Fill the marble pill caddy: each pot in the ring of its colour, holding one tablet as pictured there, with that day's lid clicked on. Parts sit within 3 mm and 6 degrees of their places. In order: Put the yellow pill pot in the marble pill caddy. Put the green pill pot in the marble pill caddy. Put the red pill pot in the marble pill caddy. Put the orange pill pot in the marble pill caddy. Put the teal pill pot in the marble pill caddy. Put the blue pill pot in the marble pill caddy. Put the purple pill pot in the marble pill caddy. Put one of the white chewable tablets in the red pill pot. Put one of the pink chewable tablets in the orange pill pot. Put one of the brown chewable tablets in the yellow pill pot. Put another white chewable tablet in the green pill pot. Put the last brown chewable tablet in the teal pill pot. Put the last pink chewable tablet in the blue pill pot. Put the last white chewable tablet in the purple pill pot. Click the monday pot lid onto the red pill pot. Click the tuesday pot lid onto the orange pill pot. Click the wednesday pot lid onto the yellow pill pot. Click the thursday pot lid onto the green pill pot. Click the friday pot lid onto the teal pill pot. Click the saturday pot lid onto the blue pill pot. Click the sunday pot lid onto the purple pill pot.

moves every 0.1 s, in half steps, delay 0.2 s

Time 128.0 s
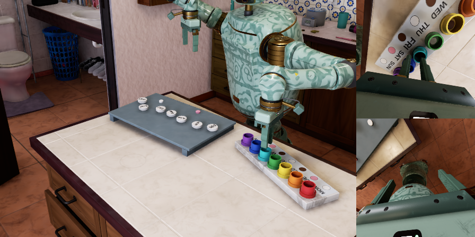C527 R513623673500600501466499594110e491572742 L569658519500600500440500420024e636608545

hold
hold
hold
L493498514500500500511
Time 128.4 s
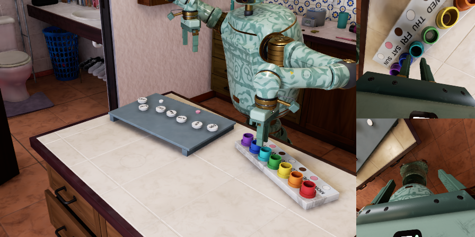C527 R513623673500600501466499594110e491572742 L566657518500600500440500420024e633608544

L483498532
L467496555
L456494574
L449492589
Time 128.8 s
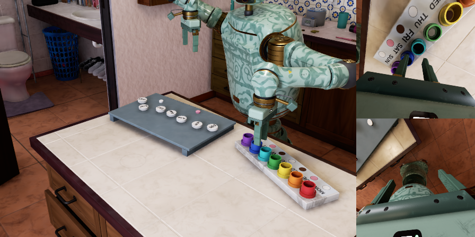C527 R513623673500600501466499594110e491572742 L564657521500600500440500420035e633608544

L446492594
L446494596
L446498596
L444500595
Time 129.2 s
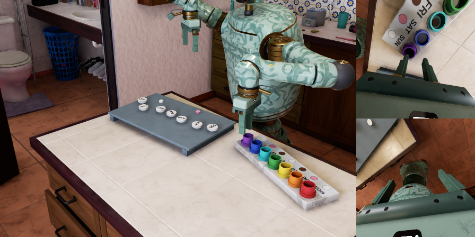C527 R513623673500600501466499594110e491572742 L553655539500600499440500420035e625608540

L444500595
L446504594
L445506593
L445508593
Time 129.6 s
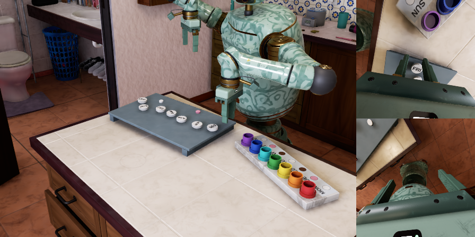C527 R513623673500600501466499594110e491572742 L541655559500600499440500420035e609611536

L445510593e394502509
L449510589
L452510583502500501500
L458508571
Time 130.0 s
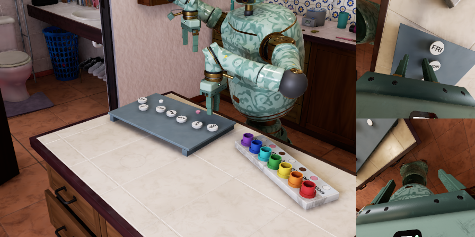C527 R513623673500600501466499594110e491572742 L530657577500600499440500420035e586613537

L467508555
L478504538
L486502524
L494500513
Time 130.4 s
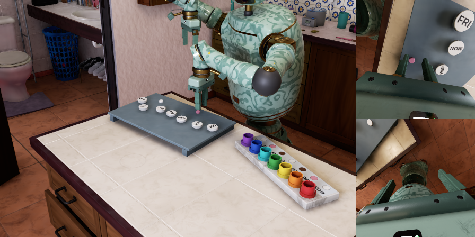C527 R513623673500600501466499594110e491573742 L520659594500600499440500420035e568613542

hold
hold
hold
L500508500
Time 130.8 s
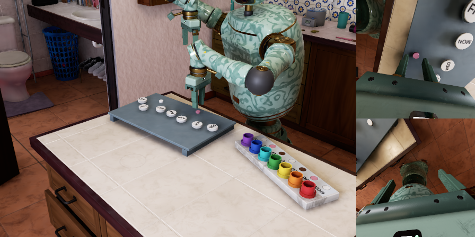C527 R513623673500600501466499594110e491573742 L518660598500600500440500420035e565613544

L500518500
L500524500
L500524500
L502520501
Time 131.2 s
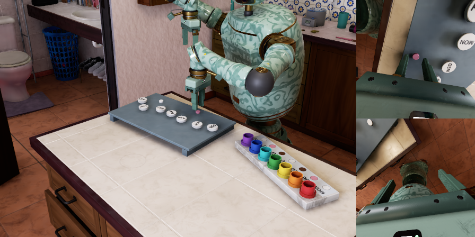C527 R513623673500600501466499594110e491573742 L517662598500600500440500420035e565614543

L502514501
hold
hold
L500498500500500500481
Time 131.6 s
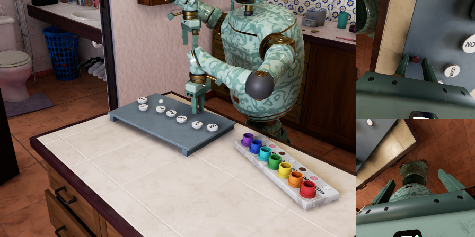C527 R513623673500600501466499594110e491573742 L517666598500600500440500420035e565617544

hold
hold
hold
hold
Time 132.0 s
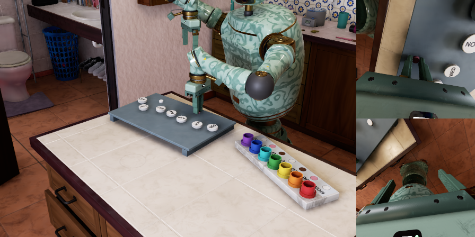C527 R513623673500600501466499594110e491573742 L517666598500600500440500420018e565617544

hold
L502484501
L504468497
L513450482
L527442462
L542456436
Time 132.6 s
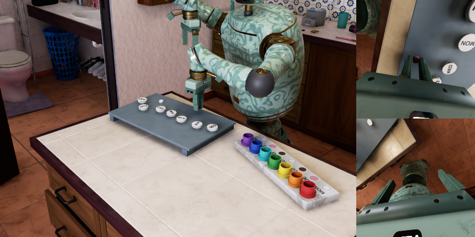C527 R513623673500600501466499594110e491573742 L518662597500600500440500420018e565615543

L554478419
L557490412
L559492413
L559494413
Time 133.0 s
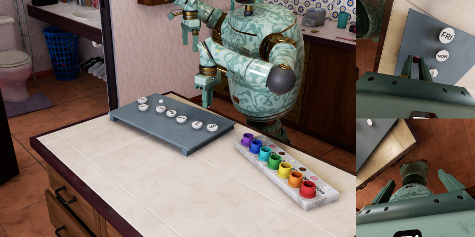C527 R513623673500600501466499594110e491573742 L527654583499600500440500420018e580610538

L558498410
L558500410
L558502410
L558504410
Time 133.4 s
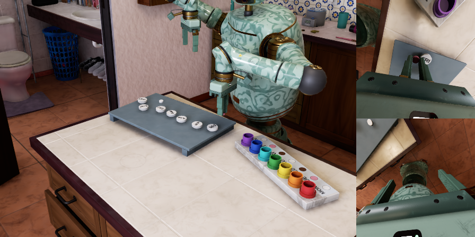C527 R513623673500600501466499594110e491573742 L540653564500600501440500420018e603610536

L557506412
L556508416
L551508420
L544510430
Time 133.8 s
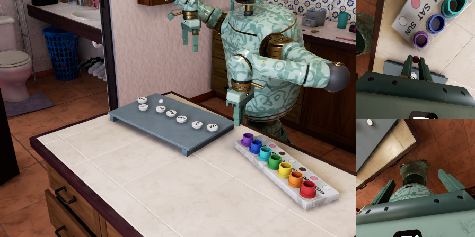C527 R513623673500600501466499594110e491573742 L552654545500600501440501420018e622609539

L539512441
L530518456
L521522470
L510520485e507506503
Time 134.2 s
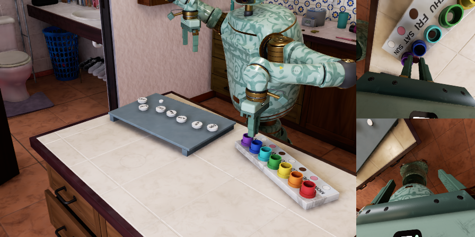C527 R513623673500600501466499594110e491573742 L562657531500600501440501420018e632608543

L504516495e502508501
L500508500
hold
hold
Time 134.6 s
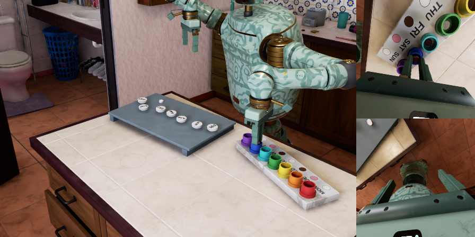C527 R513623673500600501466499594110e491573742 L563661528500600501440501420018e634609544

hold
L499500502499500502506
hold
L502498501
hold
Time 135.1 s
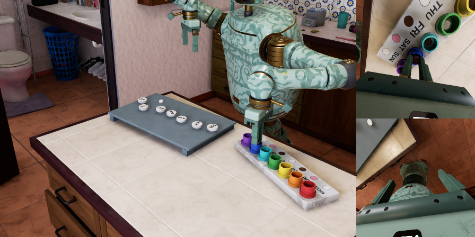C527 R513623673500600501466499594110e491573742 L563661528500600500440500420018e634609544

hold
hold
L496486503
L493476506
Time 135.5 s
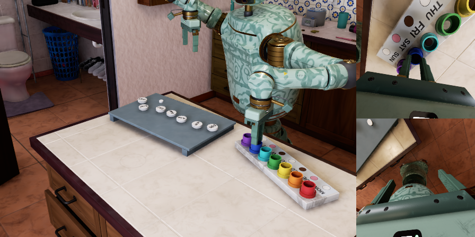C527 R513623673500600501466499594110e491573742 L563661528500600500440500420024e634609544

L490478511
L488486512
L491492509
hold
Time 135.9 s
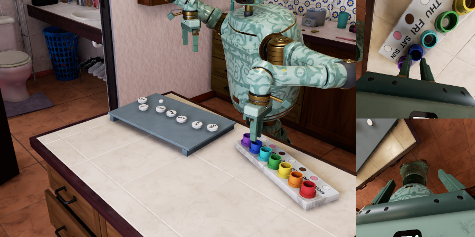C527 R513623673500600501466499594110e491573742 L562658529499600500440500420024e633608544

hold
hold
L512506503
L522514504
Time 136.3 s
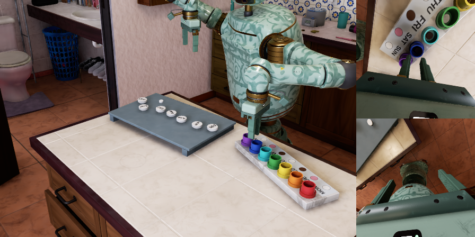C527 R513623673500600501466499594110e491573742 L561657530499600500440500420024e632608543

L524520505
L520522505
L512526503
L505524503
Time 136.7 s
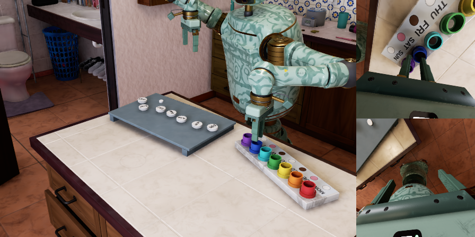C527 R513623673500600501466499594110e491573742 L564659531499600500440500420024e635608545

L502522501
L500516500
L500512500
L502508501
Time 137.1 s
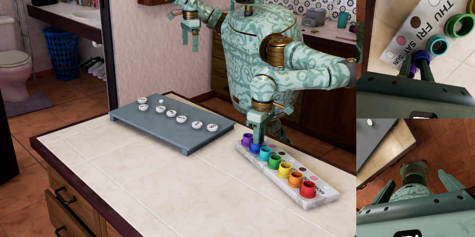C527 R513623673500600501466499594110e491573742 L566665531500600500440500420024e637608546

L504504502
L505502503
L507502503
L508502506
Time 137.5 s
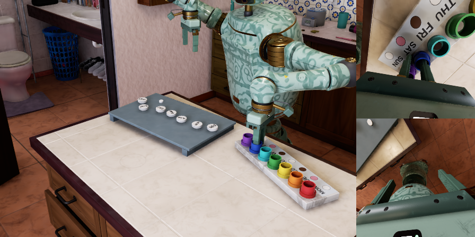C527 R513623674500600501466499594110e491573742 L566666531499600500440499420024e637608546

L506500505
L504498502
L499496497
L496492498
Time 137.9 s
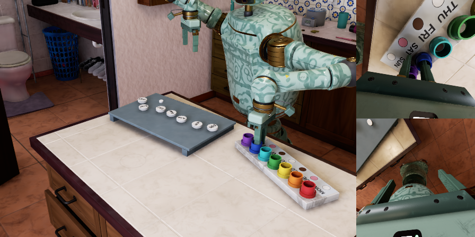C527 R513623673500600501466499594110e491573742 L567666532499600500440499420024e638608547

L498480499
L498468499e495504497
L488460497e484506492
L477460493
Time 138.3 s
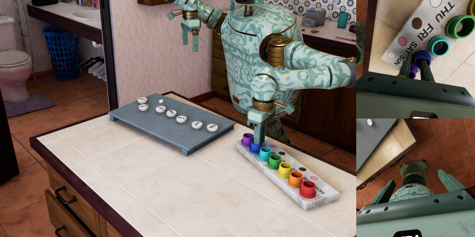C527 R513623673500600501466499594110e491573742 L566664532500600500440500420024e638608546

L474474494
L478486494
L488496497
hold
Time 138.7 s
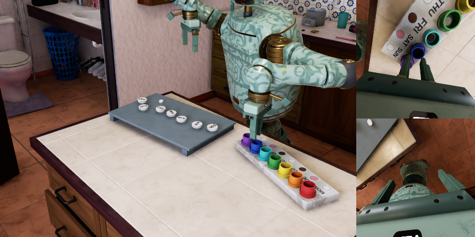C527 R513623673500600501466499594110e491573742 L562657530500600500440500420024e634608544

hold
hold
L491498514500500500511
L478496527
L460496547
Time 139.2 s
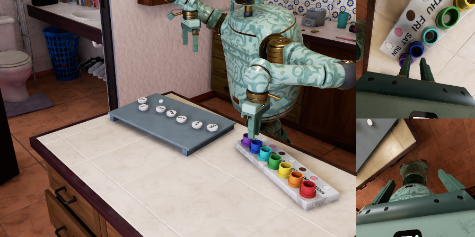C527 R513623673500600501466499594110e491573742 L561657530500600500440500420024e632608543

L447494566
L439492577
L435492580
L433494581e412506480
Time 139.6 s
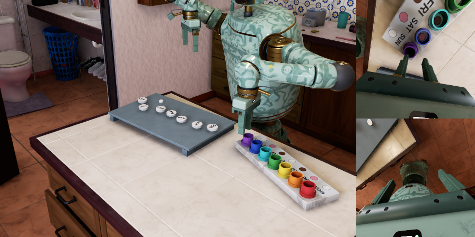C527 R513623673500600501466499594110e491573742 L553656539500600500440500420035e625609540

L432494583e405504486
L432494583e402500491
L435496582e396502499
L433496581
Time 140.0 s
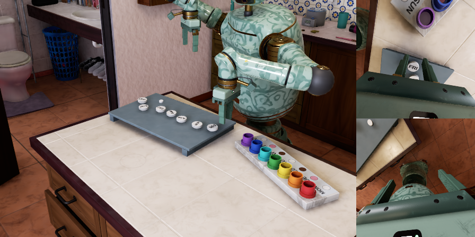C527 R513623673500600501466499594110e491572742 L538654557500600500440500420035e607611536

L433498581
L433500581
L433502581
L432504583
